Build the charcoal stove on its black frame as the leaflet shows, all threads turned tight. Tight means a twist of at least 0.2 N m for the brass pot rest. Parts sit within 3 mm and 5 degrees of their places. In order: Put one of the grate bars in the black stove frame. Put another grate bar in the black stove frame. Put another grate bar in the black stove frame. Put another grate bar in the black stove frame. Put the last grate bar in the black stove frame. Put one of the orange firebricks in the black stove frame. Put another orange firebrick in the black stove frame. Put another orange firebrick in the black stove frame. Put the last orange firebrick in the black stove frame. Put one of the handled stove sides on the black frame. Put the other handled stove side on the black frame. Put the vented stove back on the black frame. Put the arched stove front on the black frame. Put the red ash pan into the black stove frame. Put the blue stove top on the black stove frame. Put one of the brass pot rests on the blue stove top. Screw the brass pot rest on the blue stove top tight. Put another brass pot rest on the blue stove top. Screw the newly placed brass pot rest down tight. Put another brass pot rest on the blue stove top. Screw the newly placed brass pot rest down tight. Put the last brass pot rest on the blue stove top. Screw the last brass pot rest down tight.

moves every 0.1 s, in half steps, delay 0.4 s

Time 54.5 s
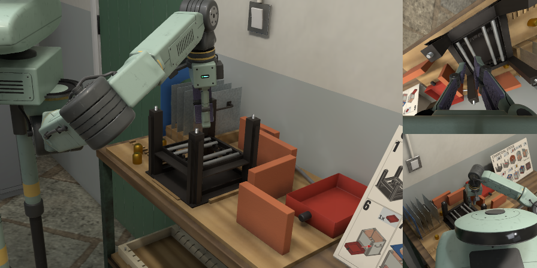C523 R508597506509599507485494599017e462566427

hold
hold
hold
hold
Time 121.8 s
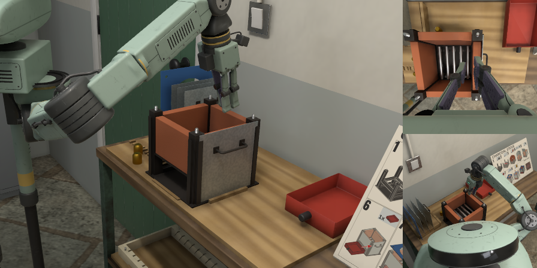C523 R518586511519597516560501420016e450570446

R479500610495500508500e567490578
R481502609495500508500e568496584
R481502609493498511500e558488590
R479492608493498511500e559494602
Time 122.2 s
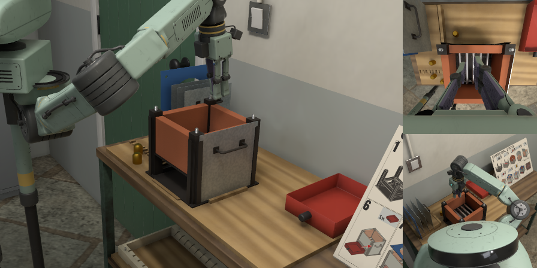C523 R514586534513599510559501420016e460560458

R477486606491500511500e551496607
R482492591491500511500
R487500579493500509500
R493514551496500504500
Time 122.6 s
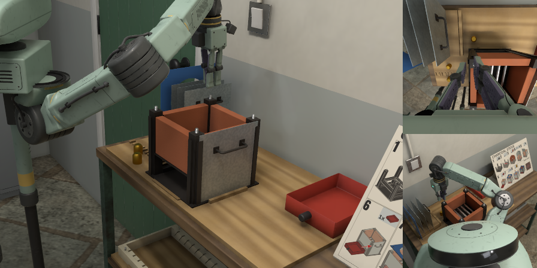C523 R509586557505600505560501420016e473557477

R500522526498500502500
R503516510
hold
hold
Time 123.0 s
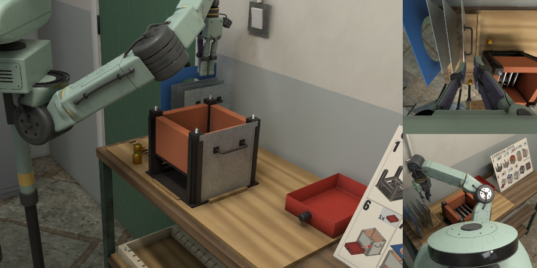C523 R505584577497600498560500420016e481556498

R500500498
hold
hold
hold
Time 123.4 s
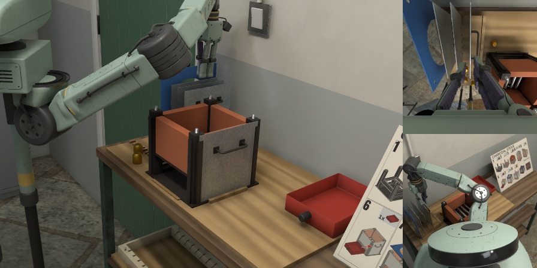C523 R505587581496600497560500420016e483556501

R502510502496500506500
R504520502493500513500
R506528502489500517500
R506532504487500519500
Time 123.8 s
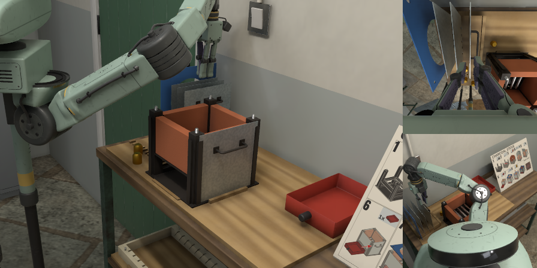C523 R505587581496600497560500420016e482556501

R504534504489500519500
R504534504491500515500
R504528502493500511500
R502520502496500506500
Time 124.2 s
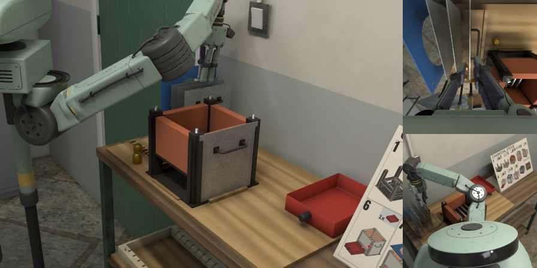C523 R506591581487599492560501420016e484559504

R500512500498500502500
hold
hold
R500500500500500500484
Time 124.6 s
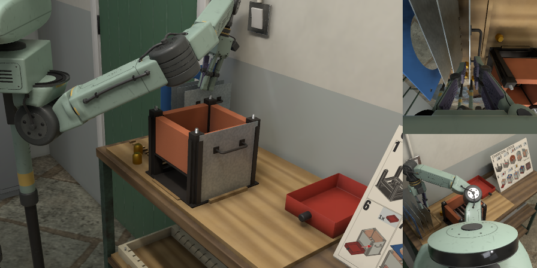C523 R507598582477596486559502420016e488563510

hold
hold
hold
hold
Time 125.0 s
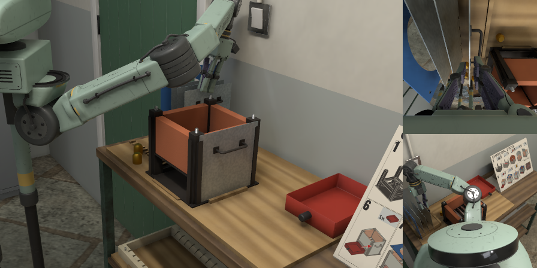C523 R507599582477596485559502420016e488564510

hold
hold
hold
hold
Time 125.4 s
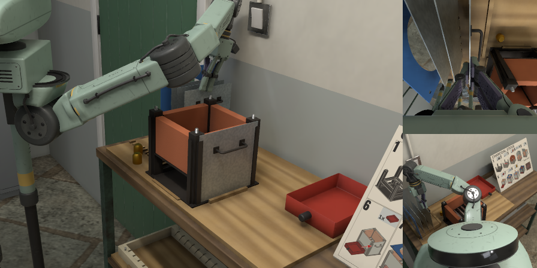C523 R507599582477596485560502420001e488564510

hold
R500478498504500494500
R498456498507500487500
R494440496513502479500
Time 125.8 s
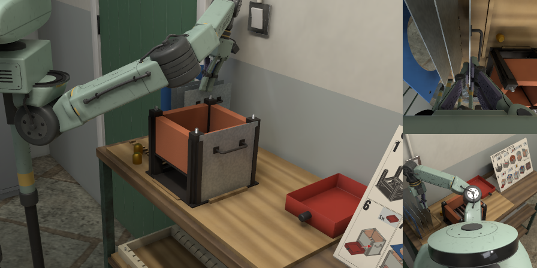C523 R507599582477596485560502420001e488564510

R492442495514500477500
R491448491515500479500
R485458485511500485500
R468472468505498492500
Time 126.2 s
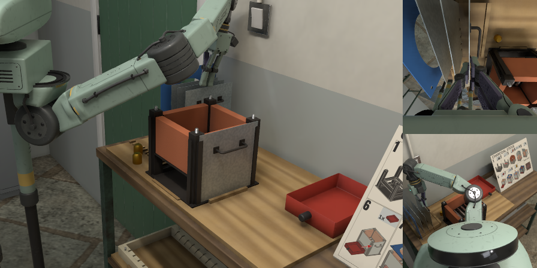C523 R507593581482598489560501420003e487561509

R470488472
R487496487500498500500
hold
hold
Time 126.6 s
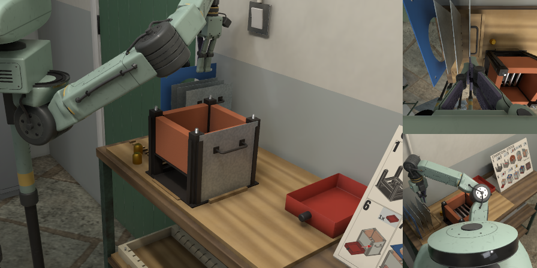C523 R504583579496600498560500420000e481555501

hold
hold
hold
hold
